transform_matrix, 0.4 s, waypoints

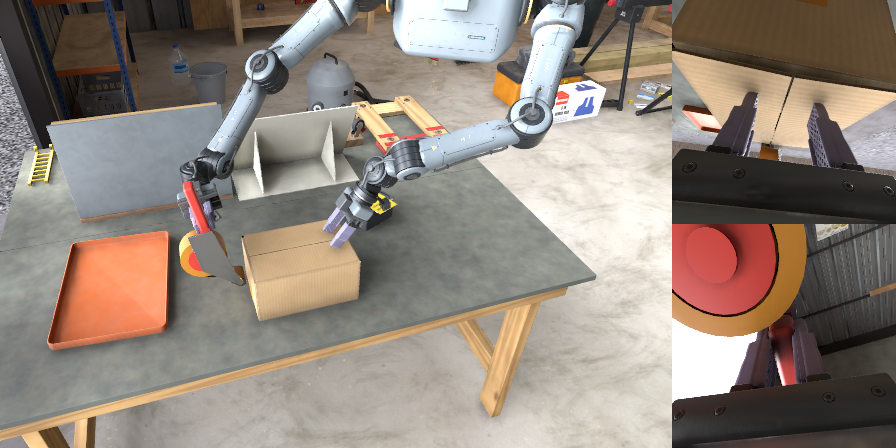R 643 -474 259, 85 53 0, -52 83 18, 22. L 480 -210 155, 31 -49 -81, 84 54 0, 52. Base. Camera 1478 48 999, -76 -19 -62, -25 97 1
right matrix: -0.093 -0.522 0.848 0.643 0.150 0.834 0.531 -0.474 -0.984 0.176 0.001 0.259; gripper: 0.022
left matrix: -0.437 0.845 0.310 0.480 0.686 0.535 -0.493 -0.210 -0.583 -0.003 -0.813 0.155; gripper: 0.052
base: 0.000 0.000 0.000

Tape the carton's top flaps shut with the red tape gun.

right matrix: -0.089 -0.523 0.848 0.633 0.150 0.834 0.531 -0.459 -0.985 0.174 0.005 0.257; gripper: 0.000
left matrix: -0.439 0.844 0.308 0.480 0.689 0.536 -0.488 -0.209 -0.577 -0.002 -0.817 0.147
